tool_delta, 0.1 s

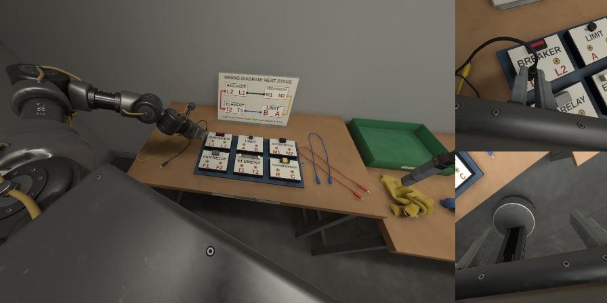R 449 302 123, 0 100 0, 88 0 -47, 110. L -108 518 513, 45 74 49, 74 -1 -67, 11. Base. Head 28 53. Camera 642, 0 79 61, 100 0 0

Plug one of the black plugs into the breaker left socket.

R500500500 L500509531491521509489 B500500500 E499500
